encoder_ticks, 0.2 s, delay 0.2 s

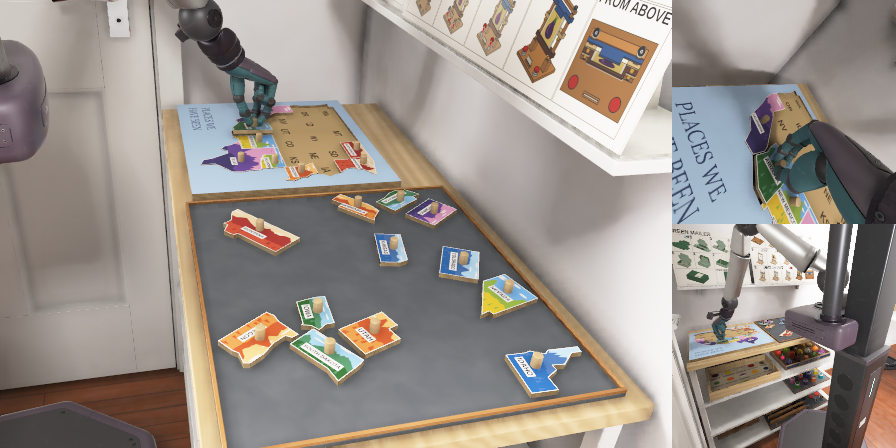R joints -53 58 -21 96 14 -5 8, 529 315 39, 4 -10 -99, 92 38 0, 3, tips 15 38 124, 24 55 125, 6 57 125, -10 43 56, -22 42 51. Torso joints 720. Base. Camera 165 -879 511, 37 79 -49, 92 -39 6
1443,2703,1811,3144,2208,1990,2140,3,15,38,124,24,55,125,6,57,125,-10,43,56,-22,42,51,720,0,0,2048

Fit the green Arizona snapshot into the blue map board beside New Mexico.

1469,2705,1840,3154,2200,1951,2141,0,15,46,121,22,50,123,6,54,123,-10,43,56,-22,42,51,720,0,0,2048
